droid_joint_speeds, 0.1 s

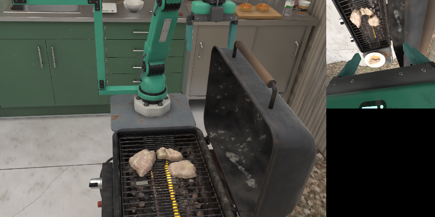R joints -13 16 47 110 13, 427 98 1321, 12 3 -99, 0 100 3, 110. Camera 1257 -181 1688, -81 15 -57, 14 99 6

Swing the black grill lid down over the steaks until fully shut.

[-0.36, 0.59, -0.91, 0.22, 0.36, 0.00]
